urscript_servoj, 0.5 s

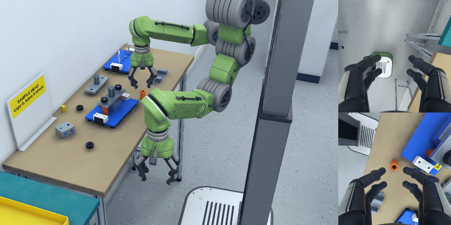R joints -24 -25 73 56 46 -129 50, 431 -44 960, 0 0 -100, 94 35 0, 37, tips 18 -27 146, 18 27 147, -18 26 147, -18 -27 146. L joints 65 -23 52 88 110 159 -132, 223 505 986, 0 0 -100, 100 6 0, 60, tips 18 38 147, 18 -38 147, -18 -38 147, -18 38 147. Torso joints 830. Base. Camera 4 1370 1836, 17 -80 -57, -97 -23 2
servoj([-0.4142, -0.4447, 1.2699, 0.9774, 0.8100, -2.2589, 0.8728]) # right
rq_move(180) # right
set_thumb([0.018, -0.027, 0.146]) # right
set_index([0.018, 0.027, 0.147]) # right
set_middle([-0.018, 0.026, 0.147]) # right
set_ring([-0.018, -0.027, 0.146]) # right
servoj([1.1363, -0.3930, 0.9060, 1.5274, 1.9203, 2.7809, -2.2963]) # left
rq_move(134) # left
set_thumb([0.018, 0.038, 0.147]) # left
set_index([0.018, -0.038, 0.147]) # left
set_middle([-0.018, -0.038, 0.147]) # left
set_ring([-0.018, 0.038, 0.147]) # left
set_torso([0.830])
set_base([0.000, 0.000, 0.0000])

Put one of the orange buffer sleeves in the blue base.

servoj([-0.4116, -0.4169, 1.1775, 0.9742, 0.7427, -2.1511, 0.8124]) # right
rq_move(179) # right
set_thumb([0.018, -0.027, 0.147]) # right
set_middle([-0.018, 0.027, 0.147]) # right
rq_move(133) # left
